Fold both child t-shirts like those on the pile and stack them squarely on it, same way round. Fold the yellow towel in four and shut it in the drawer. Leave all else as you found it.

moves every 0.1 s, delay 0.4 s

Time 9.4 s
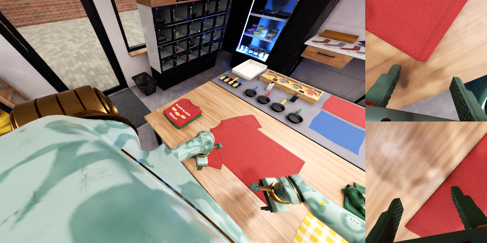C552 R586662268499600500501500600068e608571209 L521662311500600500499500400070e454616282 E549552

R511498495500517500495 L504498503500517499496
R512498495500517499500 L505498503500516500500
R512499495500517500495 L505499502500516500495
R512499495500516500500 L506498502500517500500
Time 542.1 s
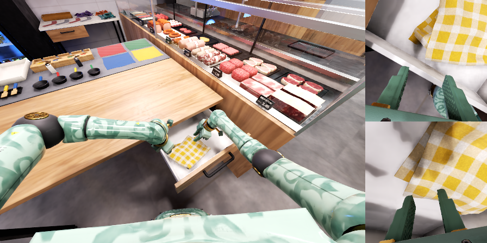C552 R517666350452588500493496400036e568598285 L478643322504598519576510436048e410565294 E496552

R494504504497514497500
R494505504497514497500
R494507504497515498500
R495508504498515498504
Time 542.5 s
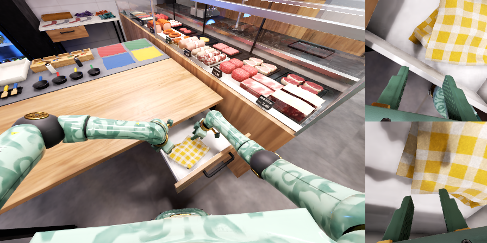C552 R514667352457590507470493405041e566598284 L478643322504598519576510436048e410565294 E496552

R496507503498511498500
R497505501498508498500
R499502501
hold
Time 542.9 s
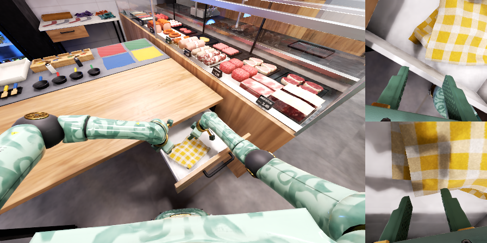C552 R512670354462592512448490415045e562598285 L478643322504598519576510436048e410565294 E496552

hold
hold
R499501499
R499503500500501500500
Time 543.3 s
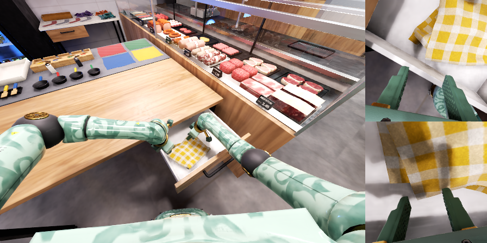C552 R511671355466593514440490421045e559598285 L478643322504598519576510436048e410565294 E496552

R498504501
R498505501
R499505500
R499504500
R498504501
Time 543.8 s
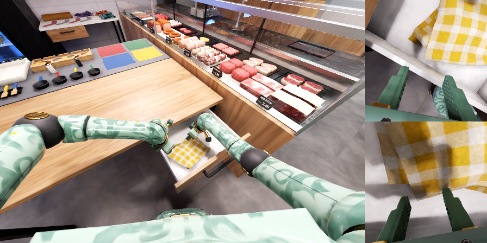C552 R510672355466593514439489421045e558598285 L478643322504598519576510436048e410565294 E496552

R498504501
R498505500
R498505500
R500499500
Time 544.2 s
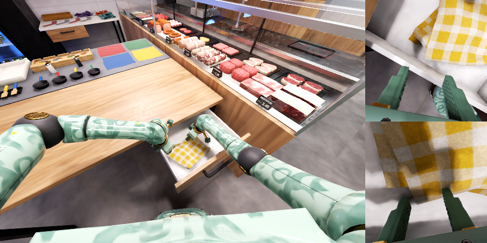C552 R509675355466593514439490421045e556597286 L478643322504598520576510436048e410565294 E496552

hold
hold
hold
hold
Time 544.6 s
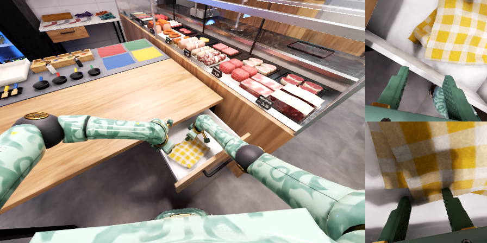C552 R509676356466593514439490421045e554596288 L478643322504598520576510436048e410565294 E496552

hold
R500500499
R500501499
R500502500
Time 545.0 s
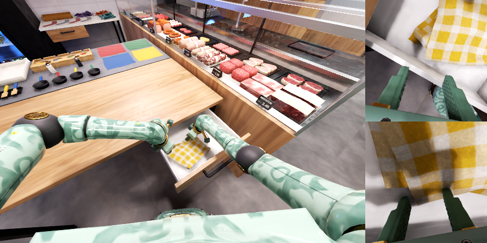C552 R509676356466593514439490421045e555596287 L478643322504598519576510436048e410565294 E496552

R499502500
hold
hold
R500502499500500501500
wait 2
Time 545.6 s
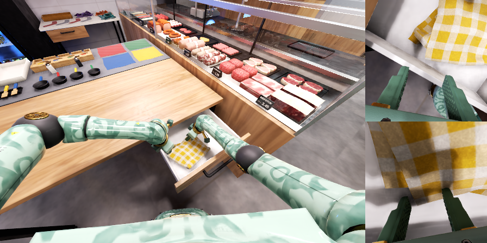C552 R509676356466593514439490421045e554596288 L478643322504598520576510436048e410565294 E496552

hold
R500501499
hold
R500502499500500500493
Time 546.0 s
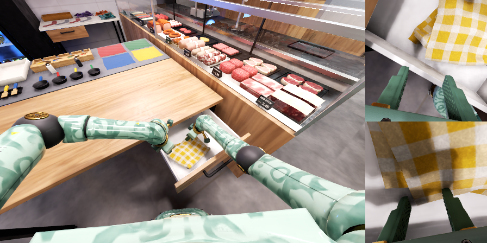C552 R509676356466593515439490421045e555596287 L478643322504598520576510436048e410565294 E496552

hold
R499501499
hold
R499501499499499501494
hold
R499502499500500500492
hold
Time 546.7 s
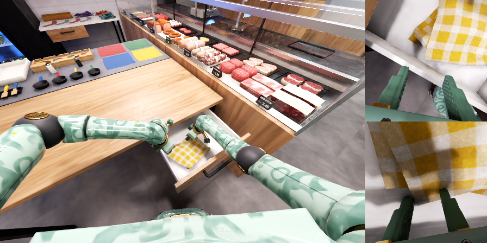C552 R509676356466593515439490421038e555596287 L478643322504598520576510436048e410565294 E496552

hold
hold
R499501499499500501494
hold
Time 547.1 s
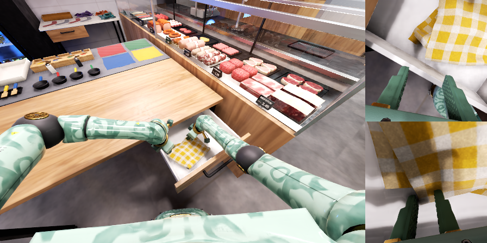C552 R509676356466593515439490421024e554596287 L478643322504598520576510436048e410565294 E496552

hold
hold
R499501499500500500493
R499502499
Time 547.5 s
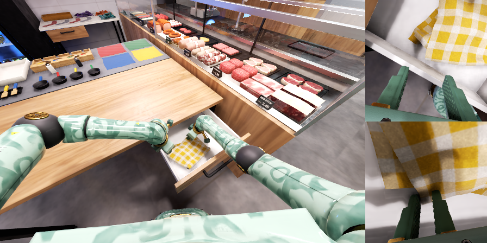C552 R509676356466593514439490421018e554596287 L478643322504598520576510436048e410565294 E496552

hold
hold
R500501500500500500497
R499501500500500500497
R499501499
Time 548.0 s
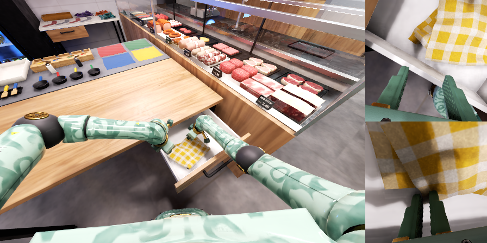C552 R509676356466593515439490421011e554596287 L478643322504598520576510436048e410565294 E496552

R500502499
R500502499500500500495
hold
hold
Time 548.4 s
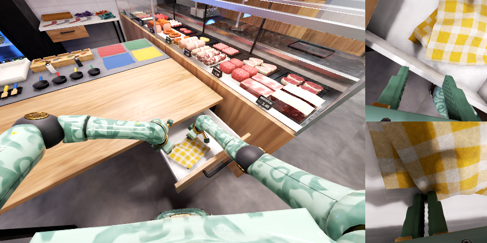C552 R509676356466593515439490421007e554596287 L478643322504598520576510436048e410565294 E496552

hold
hold
hold
R501497499
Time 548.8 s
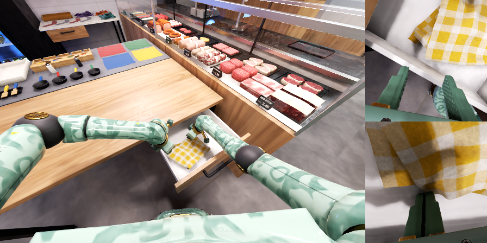C552 R509676356466593515439490421002e554596288 L478643322504598520576510436048e410565294 E496552

R502493497
R503488495
R504485494
R503490496500501499500
hold
R500500500499500500500
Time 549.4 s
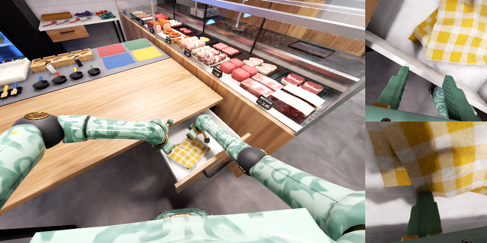C552 R509674355466593515439490421000e556597286 L478643322504598519576510436048e410565293 E496552

hold
hold
R498500500501499499514
R497501500502499497528
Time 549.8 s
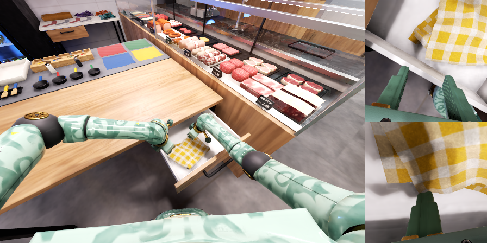C552 R510671354467593515438491422000e560599284 L478643322504598519576510436048e410564294 E496552

R497501500502499497500
R496501500502498497514
R496501500503498497500
R497500500502499497500
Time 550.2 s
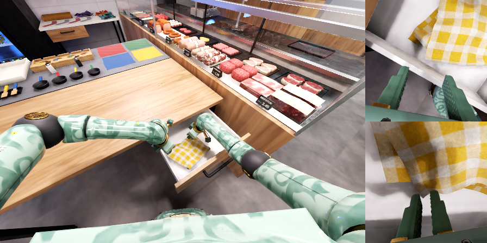C552 R509671354468593515439491421026e559599284 L478643322504598519576510436048e410565294 E496552

R498500500501499498500
hold
hold
hold
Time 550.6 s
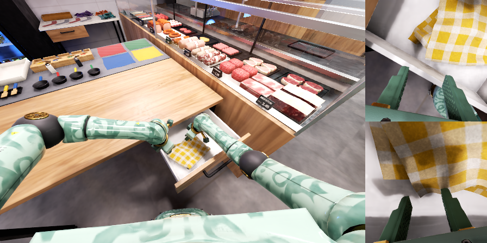C552 R508672354472594518440497420042e557599284 L478643322504598519576510436048e410565294 E496552

R500501500
R500503500
R499504500
R498505500500501500500
R498505501
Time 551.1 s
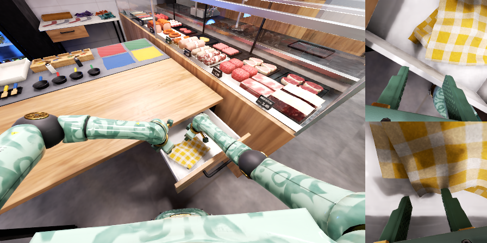C552 R508672354473595518441498419042e557598284 L478643322504598519576510436048e410565294 E496552

R499505500
R499505500
R499505501
R499505501
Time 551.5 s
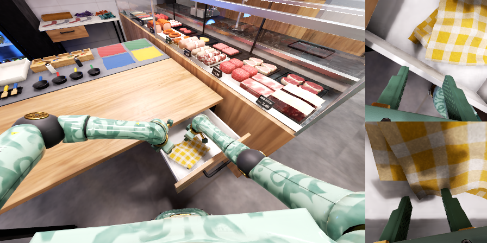C552 R507674355473595518440498420042e555598285 L478643322504598519576510436048e410565294 E496552

R500500499
hold
R501500500
hold
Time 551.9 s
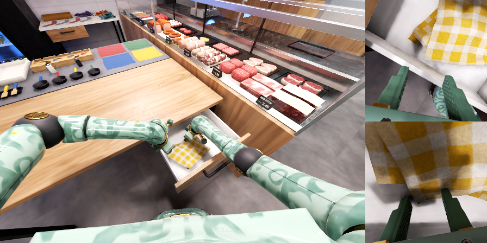C552 R506676355473594518440498420042e553597286 L478643322504598520576510436048e410565294 E496552

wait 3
R500501500
hold
R500501500
R500502500
hold
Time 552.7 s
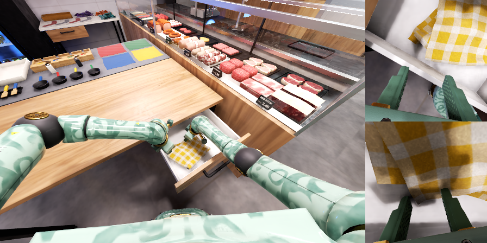C552 R506676355473595518440498420042e553597286 L478643322504598520576510436048e410565294 E496552

hold
R500502500
hold
hold
hold
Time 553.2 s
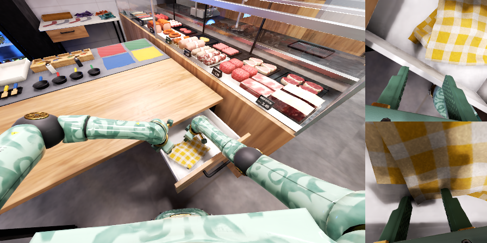C552 R506676355472594518440498420042e553597286 L478643322504598520576510436048e410565294 E496552

hold
R500503500501500500494
hold
R501502499500500499493
hold
R501503500501500499496
hold
R501503499500500500493
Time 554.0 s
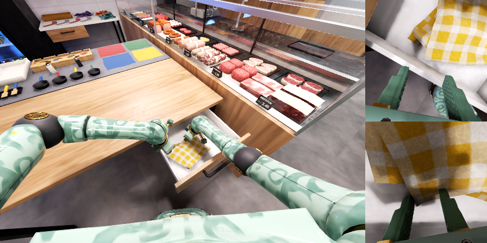C552 R506676356472594518441498420036e553597286 L478643322504598520576510436048e410565294 E496552

hold
R502503500500500499495
hold
R501503499501500499495
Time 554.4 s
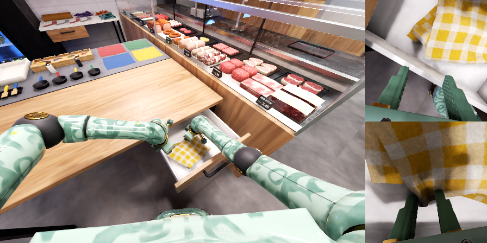C552 R506676356472594518441498420026e553597286 L478643322504598520576510436048e410565294 E496552

hold
R502503499500500499496
hold
R501503499
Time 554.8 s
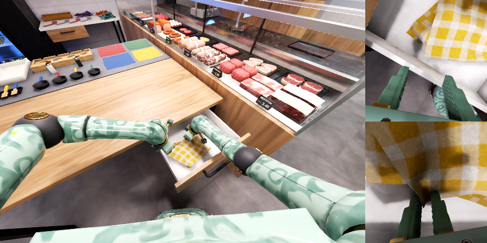C552 R506676355472594518441498420015e552596287 L478643322504598520576510436048e410565294 E496552

hold
hold
hold
hold
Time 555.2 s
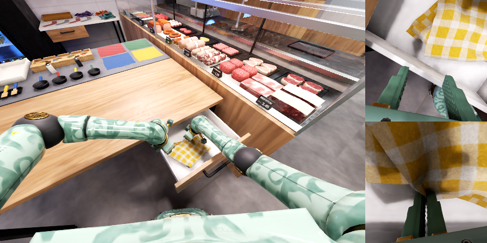C552 R506676356473594518441498419005e553597286 L478643322504598520576510436048e410565294 E496552

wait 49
R500500500
R501501499
R500501499500500500495
hold
hold
hold
R501498498
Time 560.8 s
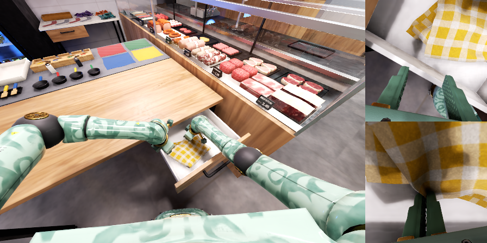C552 R506676355473595518441499419004e553597286 L478643322504598519576510436048e410565294 E496552

R502494497
R503488496500501500500
R504484493500502500500
R507484491499504499500
R508485490498505499500
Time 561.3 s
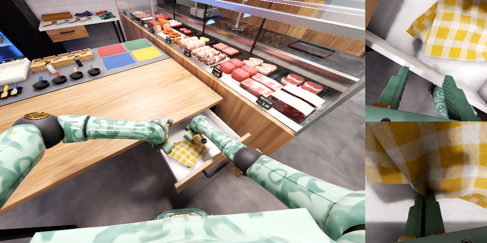C552 R506676355473595518441498419002e553597286 L478643322504598519576510436048e410565294 E496552

R509486491498505499500
R511486490498505498500
R510486489499504498500
R510487490499504499500
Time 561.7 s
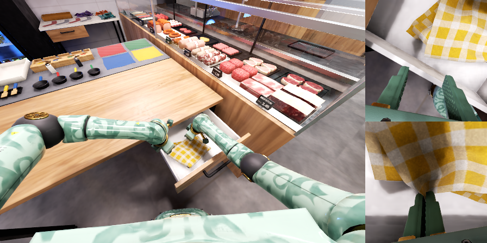C552 R508670352474595519438499422002e559601282 L478643322504598519576510436048e410564294 E496552

R508490492499503499500
R506493495499502499500
R503496497
hold
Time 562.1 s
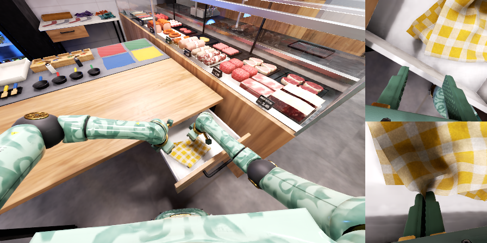C552 R513663348478596518432498426002e565603278 L478643322504598519576510436048e410565294 E496552

hold
hold
hold
hold
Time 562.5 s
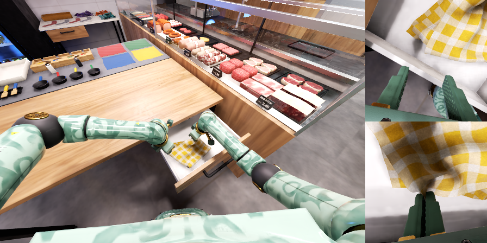C552 R516660346479596518430498429002e567604276 L478643322504598519576510436048e410565294 E496552

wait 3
R500493497500503500500 L497497497501500498500
R501484494500505499500 L495495494502500497500
R502474491500507499500 L492493490502501495500
R503469489499509499500 L490491489502501493500
R503466488499510499500 L489491489503501493500
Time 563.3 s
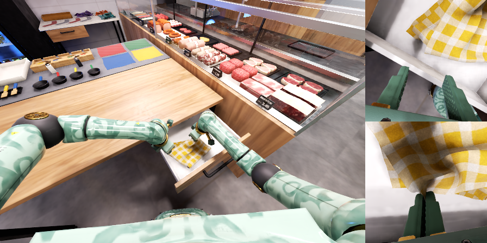C552 R515660345479596518430498429002e567604276 L478643322504598519576510436048e410565294 E496552

R502465489499510498500 L490492489504501493500
R501465490499510498500 L492492490503501493500
R500465490499510499500 L492492491503501493503
R499465490499511499500 L492494491504501493500
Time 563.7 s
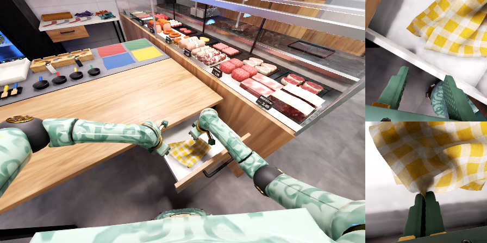C552 R516650342482596520423498437002e569606273 L474640318512597522576506435048e401564289 E496552

R498465489499513499500 L493494491504500494500
R497465489498514499500e478498504 L493493492505500495500
R496464490498513499500e493491516 L493493492505500495500
R495463493500513500500e526474539 L493494493505500495500
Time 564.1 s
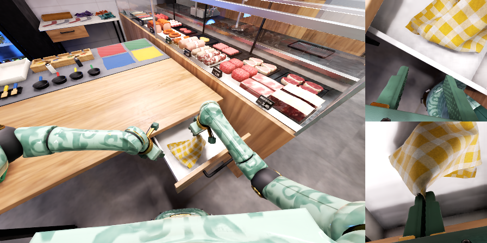C552 R517634337487597521414499449002e566606272 L470637314522594527575501434051e391564282 E496552

R495464493500513500500e547455554 L494495494505500496503
R497465491497514500500e543442554 L496495494505500496500
R497465490497514500500e530437547 L497496494505500495503
R496464491497514500500e520437539 L498497495505500495500
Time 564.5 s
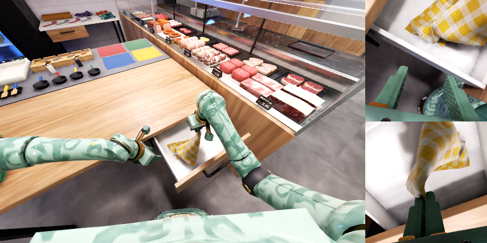C552 R516618332492597522406499467002e560605275 L467634310530589534575500434051e383564274 E496552

R496463493497514501500e512435533 L499498496505500496500
R496463494498514501500e507436525 L500499497505500496500
R497463495498515500500e503437519 L501499497504500496503
R496462495498515500500e499438514 L501498497504500497500
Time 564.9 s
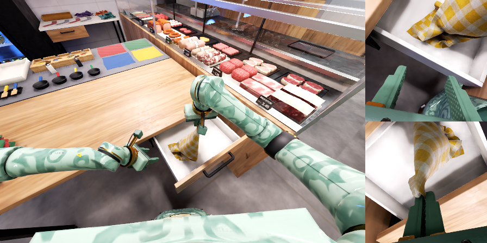C552 R514603329497597523401500487002e577582297 L465632308536584541575500434056e378565267 E496552

R496462495498514501500e499440508 L501498497504500497500
R496463495498514501500e497445503 L501499497504500496500
R497464496499514501500e495449499 L502499497504500496500
R497470497499511500500e497455496 L502499498504500497500
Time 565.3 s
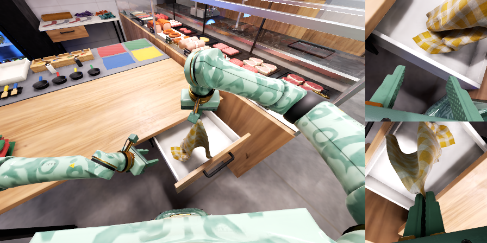C552 R512587326502598520400500508002e580555309 L465631307541578546575500434059e376566262 E496552

R498478498499508500500e498466495 L501499499503500498500
R499489499e500484497
Re500495499
hold
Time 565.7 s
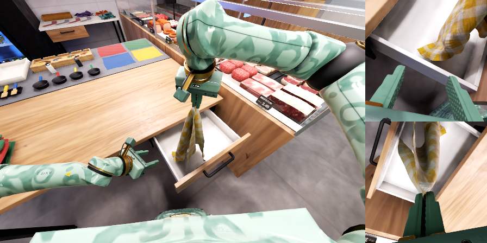C552 R510571324505598518405500530002e579530311 L465631305545573551575500434059e374568258 E496552

hold
R500499499
R501498499 L500499499
R501495499e502483495 L500495500e500500494
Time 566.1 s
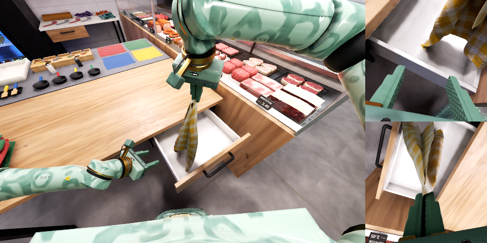C552 R510566324506598516407500536002e578520309 L466631305547571553575500434059e374569257 E496552

R500489499e502467490 L500488500e501497488
R500481498e500461488 L500482499501500500500e501492487
R500476498e500459487 L500478499e501489488
R500475499e499461487 L501475500e501487489
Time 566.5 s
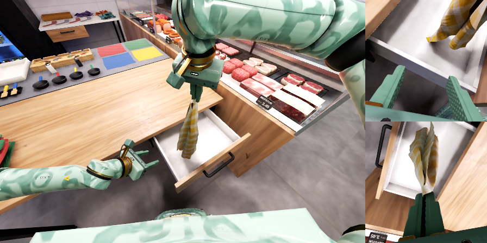C552 R510565324506598516407500536002e578520309 L466630305547571553575500434059e374568257 E496552

R500478500e499467490 L501477500e502485491
R500478500e499470491 L500479500e502484492
R500479500e499472492 L500479500e502484493
R500480499e499473492 L500480499e502484493
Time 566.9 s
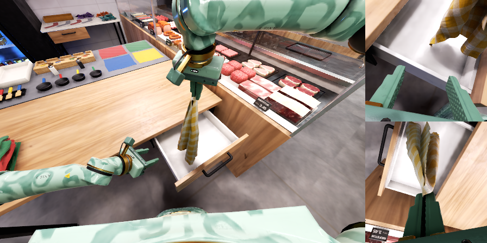C552 R510564326507598516407500536002e578510307 L465629308547571553575501434059e374572254 E496552

R500481500e499475493 L500481500e502484494
R500481500e499476494 L501481500e502484495
R500480500e499475494 L501481500e502483494
R500479499e498474494 L500479500e502483494
